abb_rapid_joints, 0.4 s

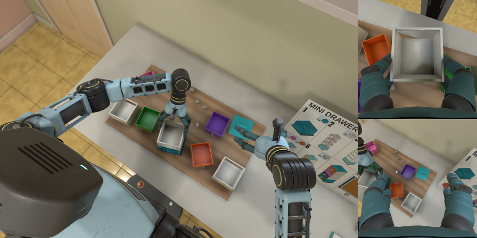R joints 3 64 19 132 79 -83 95, 451 -288 1190, 56 32 -77, 50 -86 0, 112, tips 19 -66 131, 19 66 131, -19 66 131, -19 -66 131. L joints 56 9 -65 69 82 -104 -18, 398 -7 972, -51 -14 -85, -26 96 0, 89, tips 19 52 131, 19 -53 132, -19 -53 132, -19 53 132. Torso joints 818. Base. Camera 149 -185 1855, 31 19 -93, 51 -86 0
T_ROB_R: MoveAbsJ [3.0,63.8,19.2,132.1,79.3,-83.5,95.1], vmax, fine, tool0;
T_ROB_R: g_MoveTo 111.7;
T_ROB_R: Set_thumb [18.6,-65.9,131.1];
T_ROB_R: Set_index [18.6,65.8,131.2];
T_ROB_R: Set_middle [-18.6,65.8,131.2];
T_ROB_R: Set_ring [-18.6,-65.8,131.2];
T_ROB_L: MoveAbsJ [55.6,8.5,-65.3,69.2,82.2,-104.4,-17.9], vmax, fine, tool0;
T_ROB_L: g_MoveTo 89.1;
T_ROB_L: Set_thumb [18.7,52.4,131.3];
T_ROB_L: Set_index [18.6,-53.0,131.9];
T_ROB_L: Set_middle [-18.6,-53.4,131.6];
T_ROB_L: Set_ring [-18.6,53.0,131.8];
Set_torso [817.8];
Set_base [0.0,0.0,0.0];

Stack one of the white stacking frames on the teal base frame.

T_ROB_R: MoveAbsJ [2.9,63.7,19.2,132.1,79.3,-83.5,95.1], vmax, fine, tool0;
T_ROB_R: Set_thumb [18.6,-65.8,131.2];
T_ROB_R: Set_index [18.6,65.7,131.2];
T_ROB_R: Set_middle [-18.6,65.7,131.2];
T_ROB_R: Set_ring [-18.6,-65.7,131.2];
T_ROB_L: MoveAbsJ [54.5,7.9,-66.5,67.0,80.5,-102.5,-20.2], vmax, fine, tool0;
T_ROB_L: g_MoveTo 73.9;
T_ROB_L: Set_thumb [18.7,26.9,131.3];
T_ROB_L: Set_index [18.6,-12.0,128.9];
T_ROB_L: Set_middle [-18.6,-11.5,128.6];
T_ROB_L: Set_ring [-18.6,13.1,129.8];
